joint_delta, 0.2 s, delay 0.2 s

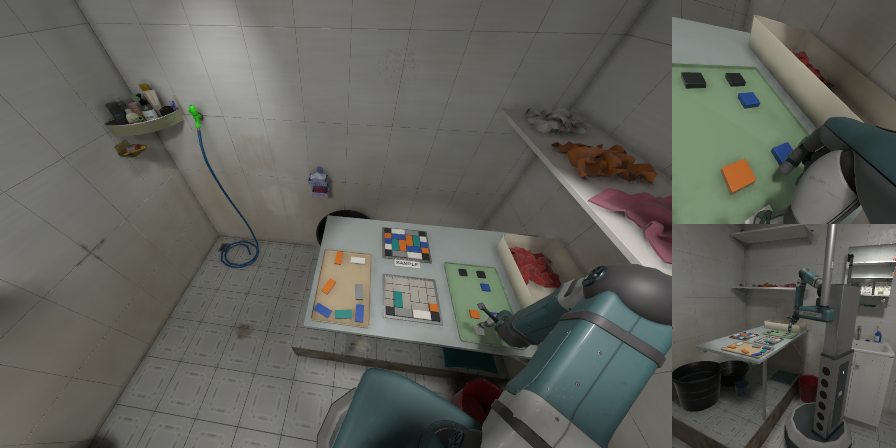R joints 18 58 115 -29 23, 544 -131 918, 9 22 -97, 80 -60 -6, 28, tips 15 17 124, 15 77 126, 6 44 74. Torso joints 840. Base. Camera 8 212 1790, 58 34 -74, 50 -86 0

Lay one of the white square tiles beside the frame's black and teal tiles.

R549536495407611500t500500501i500500500m500500500 B500500500
